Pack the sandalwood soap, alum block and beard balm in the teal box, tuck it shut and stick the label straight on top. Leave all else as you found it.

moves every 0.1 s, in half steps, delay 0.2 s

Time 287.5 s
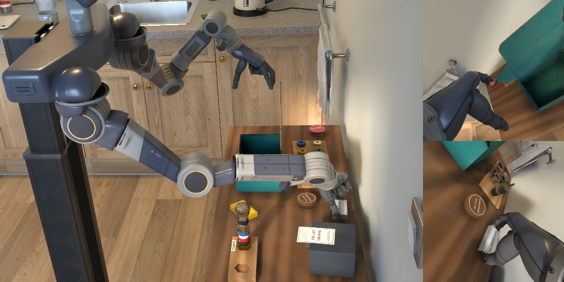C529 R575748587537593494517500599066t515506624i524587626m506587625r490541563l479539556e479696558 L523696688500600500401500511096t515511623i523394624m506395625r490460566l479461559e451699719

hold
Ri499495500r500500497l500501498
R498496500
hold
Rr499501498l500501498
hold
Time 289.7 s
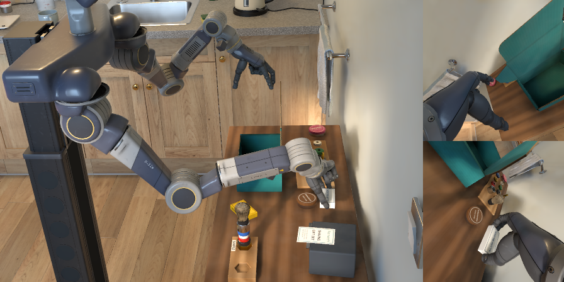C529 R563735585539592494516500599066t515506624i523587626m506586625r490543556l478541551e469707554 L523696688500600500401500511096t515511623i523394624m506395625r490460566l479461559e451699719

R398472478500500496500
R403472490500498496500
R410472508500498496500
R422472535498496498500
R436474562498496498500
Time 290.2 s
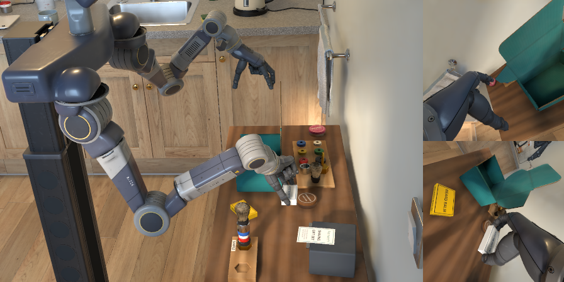C529 R536727580544590494516499599066t515506624i523587626m506586625r490543556l478541551e449720553 L523696688500600500401500511096t515511623i523394624m506395625r490460566l479461559e451699719

R453480581500496500500
R470486592500496502500
R492494597500496504500
R510500598500498506500
R520504601502498508500
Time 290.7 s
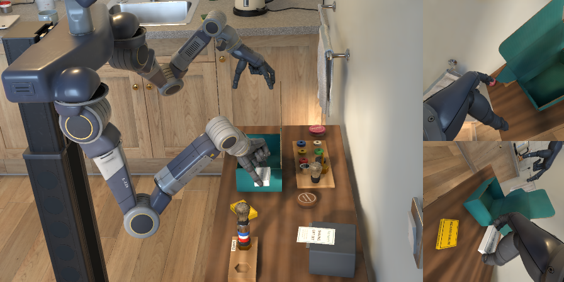C529 R521721597545589494513500599066t515506624i523587626m506586625r490543556l478541551e443723556 L523696688500600500401500511096t515511623i523394624m506395625r490460566l479461559e451699719

R522506601502498508500
R522508597502500506500
R520506589502500506500
R514504565502498504500
R508502540
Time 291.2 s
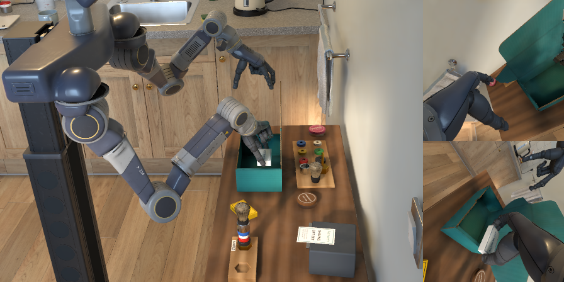C529 R526723625539592495512500599066t515506624i523587626m506586625r490543556l478541551e455717564 L524696688500600500401500511096t515511623i523394624m506395625r490460566l479461559e451699719

R503500518
hold
hold
hold
hold
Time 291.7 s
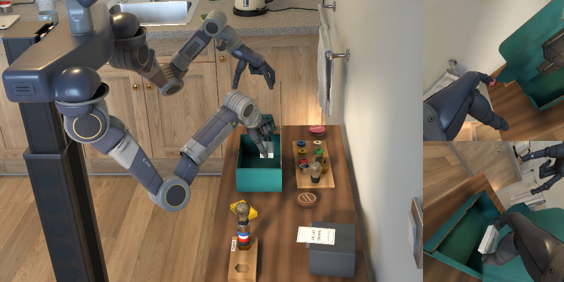C529 R529724635537593496511500599066t515506624i523587626m506586625r490543556l478541551e460714568 L523696688500600500401500511096t515511623i523394624m506395625r490460566l479461559e451699719

hold
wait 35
R498508498
R498524498
R498546498
R498564498
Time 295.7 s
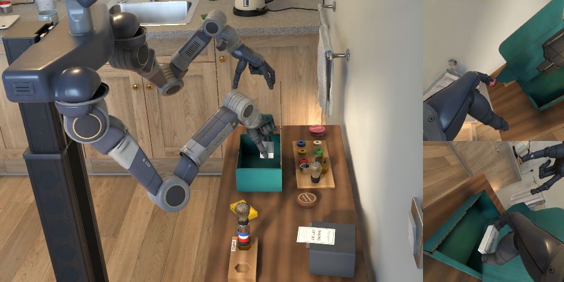C529 R529725635538593496511500599066t515506624i523587626m506586625r490543556l478541551e459714568 L523696688500600500401500511096t515511623i523394624m506395625r490460566l479461559e451699719

R498570496
R498564496
R498550498
R498536498
R498520498
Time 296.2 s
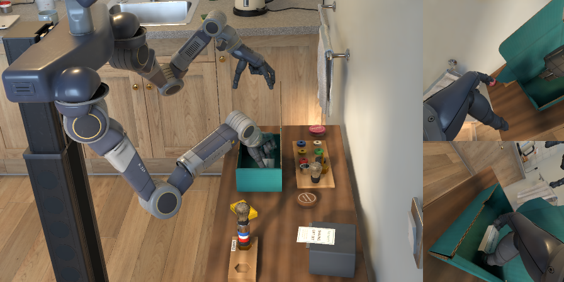C529 R529741635537593496511500599066t515506624i523587626m506586625r490543556l478541551e453718566 L523696688500600500401500511096t515511623i523394624m506395625r490460566l479461559e451699719

R498510498t499509500i501496500m500495499
R498504498t500503500i500499500m500498500
Rt500499500i500501500m500501500
Rt500498500i499502500m500502500
Rt500497500i500504500m500503500
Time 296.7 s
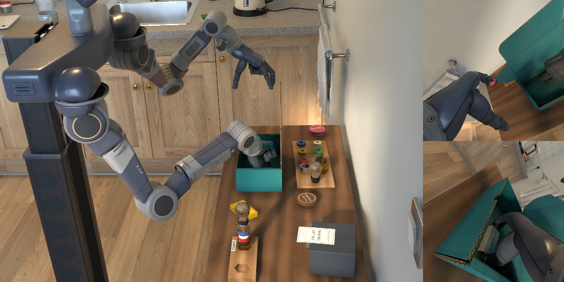C529 R529747635538593496511500599066t515505624i524587626m506587625r490543556l478541551e451719566 L523696688500600500401500511096t515511623i523394624m506395625r490460566l479461559e451699719

Rt500497500m500503500
Rt500498500m500504500r500499502l500499501
Ri500501500r500498504l500499503
Ri500501500r500499503
Rr500499506l501499505
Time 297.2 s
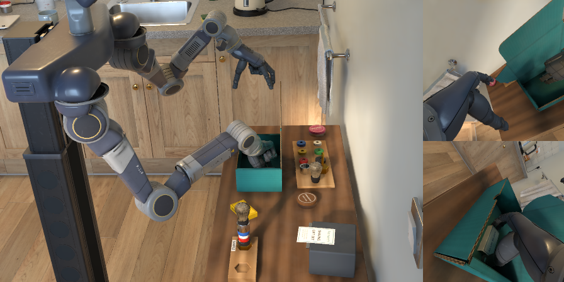C529 R529747635538593496511500599074t515502624i524591626m506590626r490543556l478541551e451719566 L523696688500600500401500511096t515511623i523394624m506395625r490460566l479461559e451699719

hold
Rr500499504l500500503
Rr500500502l500500502
Rr500500502l500500502
hold
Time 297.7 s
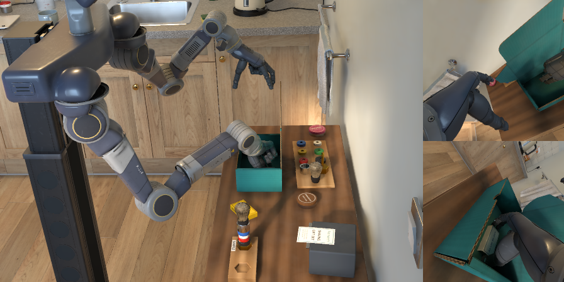C529 R529747635538593496511500599076t515501624i524592626m506592625r490540564l479539557e451719566 L523696688500600500401500511096t515511623i523394624m506395625r490460566l479461559e451699719

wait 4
R498484498 L495502486500504500500t500498501i500503501m500503500
R498464498 L492508468500510502500
R498436498 L486518443500518504500
R498412496 L481524421500524504500
R495408484502504500500 L478528409500528504500
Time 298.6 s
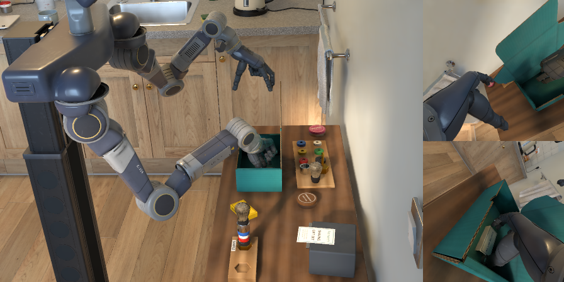C529 R529743635538593496511500599076t515501624i524592626m506592625r490540566l478539559e452719566 L523697685499600500401499515096t515510624i523397625m506397625r490460566l479461559e451700718

R488416467504510500500 L478530405498530506500e519510479
R480434439506520500500 L478532403498530506500e523508479
R473452418508528500500 L480530401498530504500e526510474
R468462406510530499500 L482530401498528504500e530510470
R468464402512532497500 L484530401498524502500e532508468
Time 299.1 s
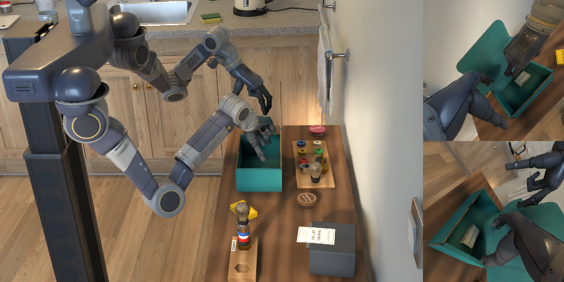C529 R527722628538592496519497598076t515501624i524592626m506593625r490540566l478539559e455717565 L518705661494600500408494540096t515509624i523397625m506397625r490460566l479461559e456703713

R472468400512532499500 L488532401498522500500e532508466
R476468399510532503500 L490532402498522500500
R484470397510532507500 L490530402498522502500
R489472394511532509500 L488530403498522502500
R493472394511532511500 L488530403498522500500
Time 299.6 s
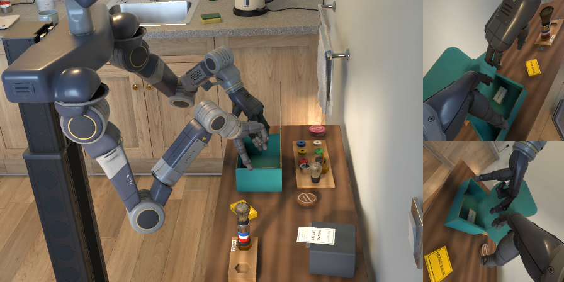C529 R519712602537593495546486588076t515501624i524592626m506593625r490540566l478539559e444723559 L514714634492600501420493560096t515509624i523397625m506397625r490460566l479461559e465706704

R493470394511530511500 L488532403496522498500e533498458
R493470394511530511500 L486538407496524498500
R492472396511532511500 L487546417498526494500
R488482399513532511500 L484556429497526490500
R480492399513532511500 L482560441495524488500
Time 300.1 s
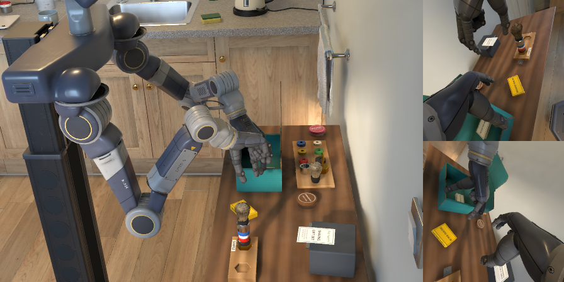C529 R517704573526596496571483568076t515501624i524592626m506593625r490540566l478539559e445722555 L511723608491600501435493576096t515509624i523397625m506397625r490460566l479461559e474706692

R470508402511532509500 L485548459495520490500
R462520406508534507500 L490530475498512492500
R460526410508534507500 L495514488
R463526416508530505500 L498502498500502498500
R472520438506522504500
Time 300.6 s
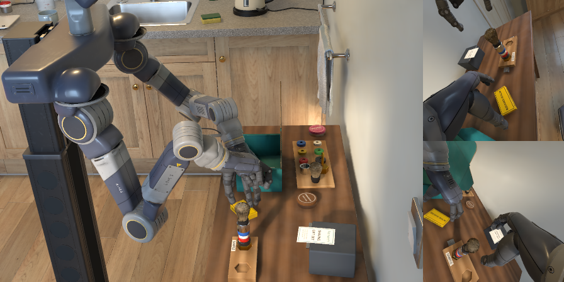C529 R511704548517598500588484544076t515501624i524592626m506593625r490540566l478539559e444722550 L509736594499600500451499587096t515509624i523397625m506397625r490460566l479461559e473710686

R482512461504514504500
R491504485
R496500496500502500500
hold
hold
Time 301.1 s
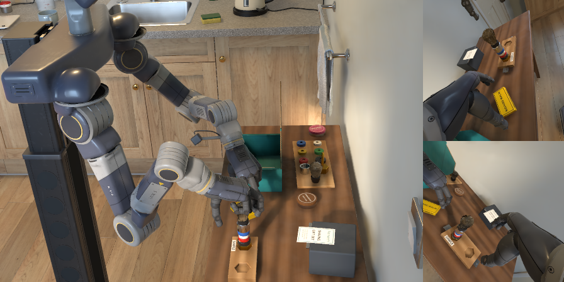C529 R504709531513599504596486523076t515501624i524592626m506593625r490540566l478539559e440723549 L508737593500600501452500588096t515509624i523397625m506397625r490460566l479461559e473710686

hold
hold
R500498504 L498500502
hold
L498500502
R498500502
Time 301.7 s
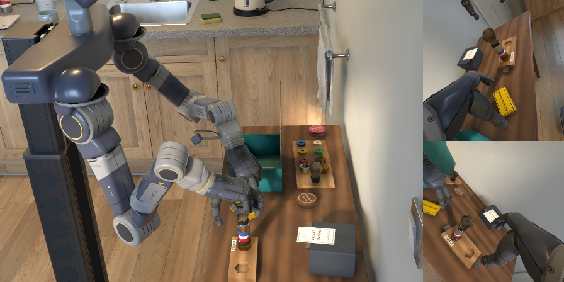C529 R504709531514599504596486523076t515501624i524592626m506593625r490540566l478539559e440724549 L508737593500600500452500588096t515509624i523397625m506397625r490460566l479461559e473710686

hold
hold
L498504502
L500512500
L500524500
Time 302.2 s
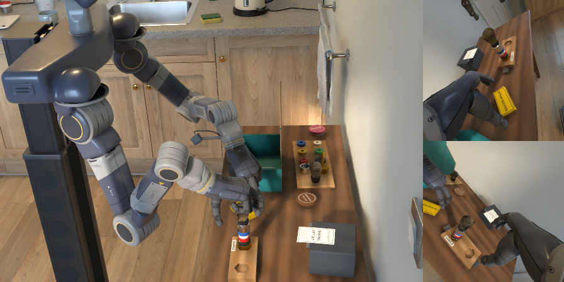C529 R504709531514599504596486523076t515501624i524592626m506593625r490540566l478539559e440724549 L508737593500600500452500588096t515509624i523397625m506397625r490460566l479461559e472710686

L498534500498498500500t500496500i500504500m500504500e486508503
L500538500t500496501i500502501m500502500
L500534500t500492502i500504501m500504500r500499498l500500498
L498524500t500498500i500501500m500501500r500499500l501500500
L498514500t500495501i500503500m500503500r500500499l501500500
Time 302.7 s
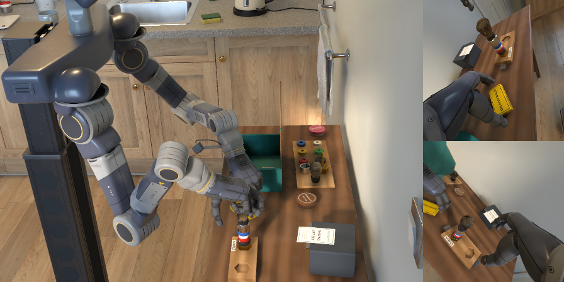C529 R504709531514599504596486523076t515501624i524592626m506593625r490540566l478539559e440724549 L509745593500600500451500587091t515506625i523399626m506400625r490460566l478461559e469712687

Lt500492501i500501500m500504501r500500497l500500498
Lt500491501m500505500l500500497
Lt500498500i501497499m500501500r500500497
Lt500496500i501499499m500501500r500500497l501499498
Li500499499l501499498
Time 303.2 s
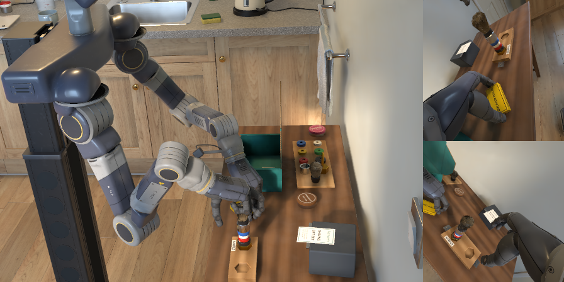C529 R504709531514599504596486523076t515501624i524592626m506593625r490540566l478539559e440724549 L509748593500600500451500587076t515497626i523408628m506406626r490459562l479461556e467713686

Lt500495500i500499499m500502500r500500497l500499498
Li500499499l500500498
Lt501495500i500500499m500502500r500499497l500500498
Li500500499l500499498
Li500501499
L498490500t501494501i500501499m500501500r499499499l500499499
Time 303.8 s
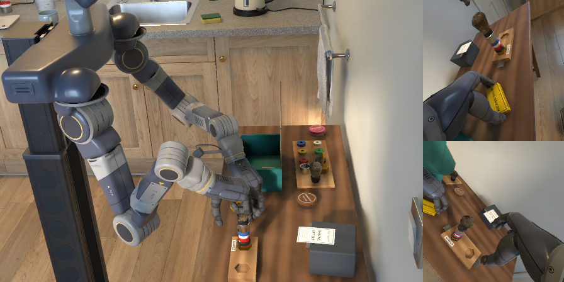C529 R504709531514599504596486523076t515501624i524592626m506593625r490540566l478539559e440724549 L509748593500600499451500587074t515497626i523408628m506407626r491460558l479460553e467713686

L498478502i500500499
L500456506500504500500t501493500i500500498r499499499
L501438514500508500500r500499499
L502424526500516500500t500495500m500501500
L504420540500524500500t500495500i500504500m500505500
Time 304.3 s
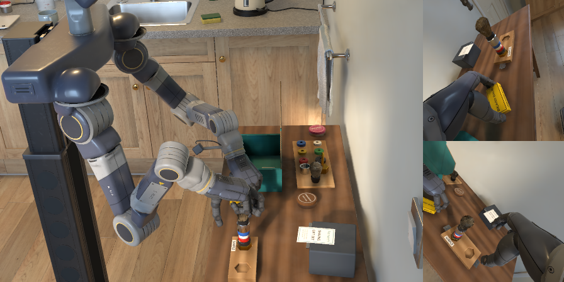C529 R504709531514599504596486523076t515501624i524592626m506593625r490540566l478539559e440724549 L509743593500600500452500588073t515496626i523408628m506408626r490458556l478458551e469712687

L505428556500528500500t500494500i500506500e525458541
L506440570500530502500i500505500
L509458584500528502500t500493500
L510476592500528502500t500491500i500504500m500505499
L514492595500530500500
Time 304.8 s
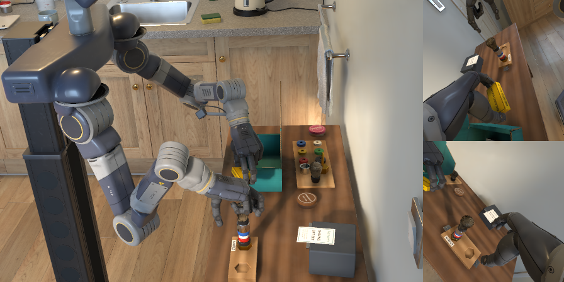C529 R504709531514599504596486523076t515501624i524592626m506593625r490540566l478539559e440724549 L510724605500600499472500596071t516495625i523410626m506409626r490457556l478458551e475703696

L518504595502530500500i500505500
L520512591502528500500
L519516581500526500500e486486527
L514512559500520500500
L508508538500514500500
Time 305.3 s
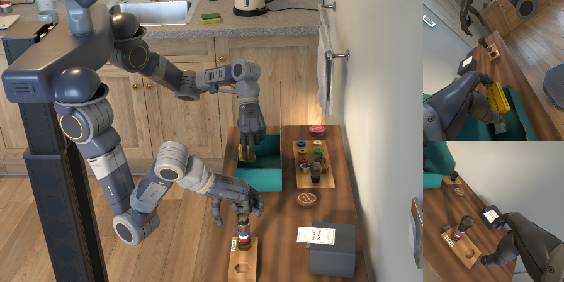C529 R504709531514599504596486523076t515501624i524592626m506593625r490540566l478539559e440724549 L515722631500600500499500600071t516496625i523410626m506410625r490457556l478458551e468701707

hold
L500500504
L498498500502500500500
hold
L498500498
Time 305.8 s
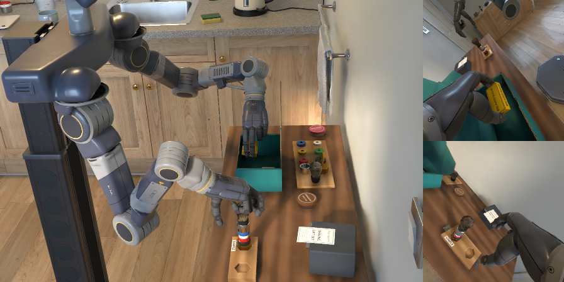C529 R504709531514599504596486523076t515501624i524592626m506593625r490540566l478539559e439723550 L517724640500600499510501599071t516496625i523410626m506410625r490457556l478458551e467699710

L498510498
L496524500
L496546500
L498564498
L498570500
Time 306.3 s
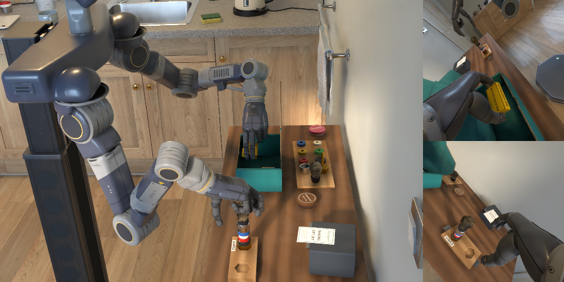C529 R504709531514599504596486523076t515501624i524592626m506593625r490540566l478539559e439723550 L517727640500600500510500599071t516496625i523410626m506410625r490457556l478458551e466700709

L498564500e482518493
L498550500
L498536500
L498522500500502498500
L496512500t500493500i499503500m501503500
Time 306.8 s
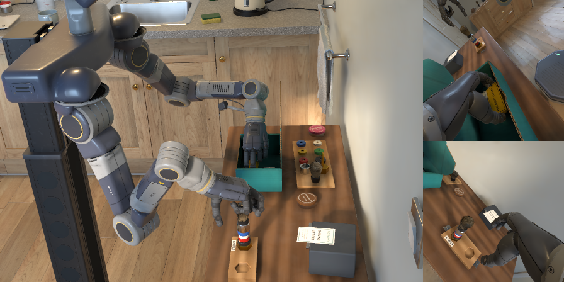C529 R504709531514599504596486523076t515501624i524592626m506593625r490540566l478539559e439723550 L517744640499600500510500600071t516496625i523410626m506410625r490457556l478458551e461706707

Lt500498500i500501500m500501500
Lt500501500i500499500m500499500
Lt500502500i500498500m500498500
Li500498500m500498500
hold
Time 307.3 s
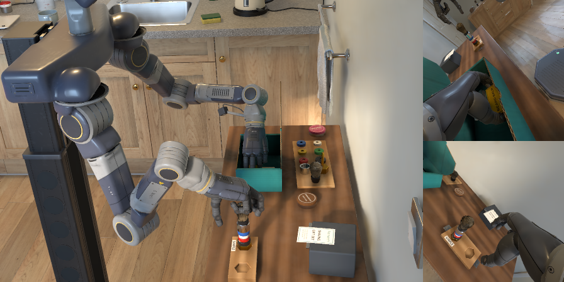C529 R504709531514599504596486523076t515501624i524592626m506593625r490540566l478539559e439723550 L517747640500600500511500599073t516497625i523409626m506409625r490457556l478458551e460707706

Li500499500m500497500r500501501l500501501
Lt499501500i500498500r500503503l500500503
Lt499502500r500502506l500501503
Lr500501504l501502506
Lt500502500r500500503
Rt500498500i500502500m500502500 L498496500r500500502l500500503
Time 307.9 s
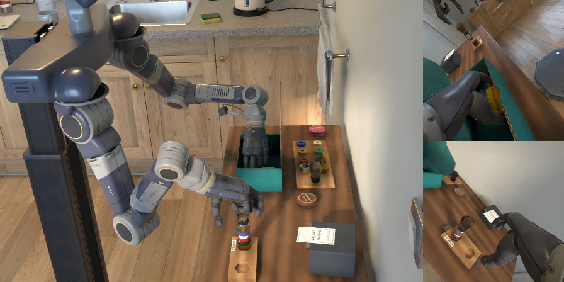C529 R504709531514599504596486523076t515501624i524592626m506593625r490540566l478539559e439723550 L517747640500600500511500599079t515500625i523406626m506405625r490460560l478459554e460707706

R508502507500496500500 L498484500r500500502l500500502
R523504517498492502500 L498466500r500500502
R544510529498486504500 L500438500r500500502
R561516542496482506500 L500414500500498500500r500500502
R571520552496478506500 L499412512500494500500r500500502e519468523
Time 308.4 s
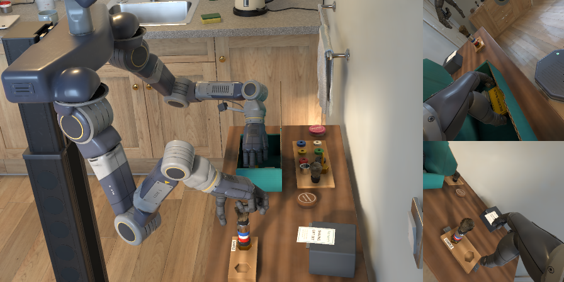C529 R508710534512599503595487527080t515499624i524594626m506594625r490540566l478539559e441723549 L517742640500600500511500599081t515501625i523406626m506405625r490460564l478461559e460706707

R574522558496478506500 L500424528498488500500
R568524564498482504500 L503446554496478500500
R560526570498488500500 L504468572496468498500
R553528577498494498500 L505480580496464498500
R547530581500496498500 L505482584496464498500e447504523
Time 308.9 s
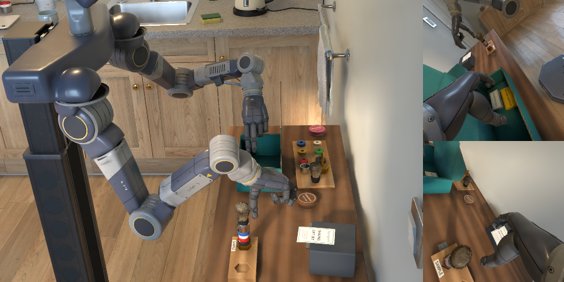C529 R527716549506600503589494545080t515499624i524594626m506594625r490540566l478539559e449720550 L518723648501600498498502600081t515501625i523406626m506405625r490460566l478461559e462700712

R545532581500496498500 L505484584498462498500
R543532581500496500500 L507484582498462498500
R541532582500494500500 L507484582496464498500
R541534582498490502500 L505484582496464498500
R539534584498486502500 L505482582498462498500e465498510
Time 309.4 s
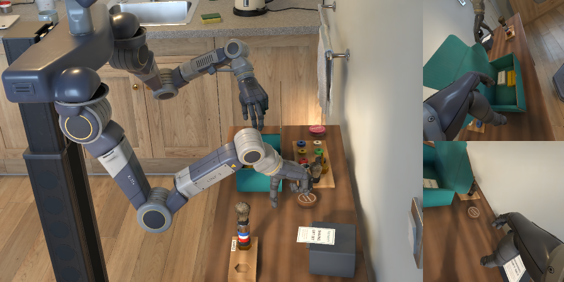C529 R539724569505600502587495549080t515499624i524594626m506594625r490540566l478539559e453719555 L520719668504600495466506594081t515501625i523406626m506405625r490460566l478461559e447703717

R539532584500486504500 L507482582498462498500e469494512
R537530580500486504500 L507482582498464498500e473496510
R533526572498488502500 L505484582496464498500e476496505
R523518553498492502500 L505482582496464498500e478496505
R514512531500494502500 L505482580498464496500e482494507
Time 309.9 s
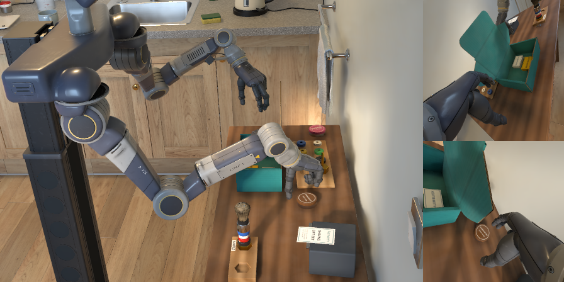C529 R551734594501600500580499560080t515499624i524594626m506594625r490540566l478539559e461714561 L523714694508599494434510574081t515501625i523406626m506405625r490460566l478461559e437703720

R505504512 L505484578498464498500
L504484572498466498500
L503486552498474498500
L502490532500484498500
R498500498 L501496514
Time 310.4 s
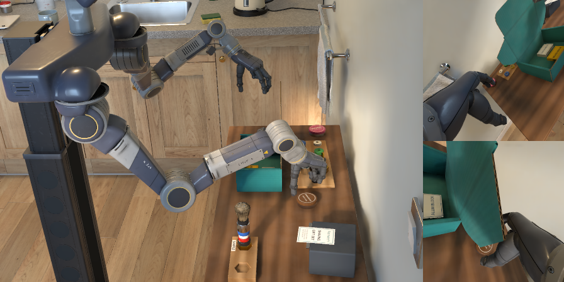C529 R554737600499600499578501563080t515499624i524594626m506594625r490540566l478539559e465710563 L525710715512599493413514548081t515501625i523406626m506405625r490460566l478461559e433701721

L498498504500498500500
hold
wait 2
L498498496
R498498496 L498498494
R498498494
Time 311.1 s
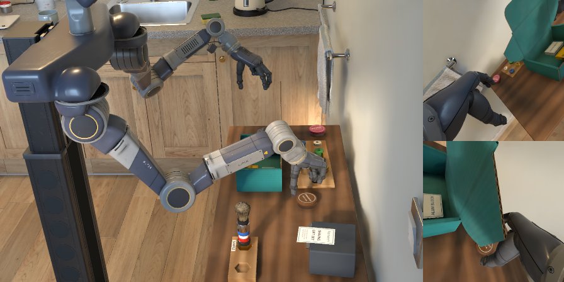C529 R554737600500600500578501563080t515499624i524594626m506594625r490540566l478539559e465710563 L525710718512599493411514544081t515501625i523406626m506405625r490460566l478461559e432701722

hold
hold
hold
R498504500
R498512500
R498524498
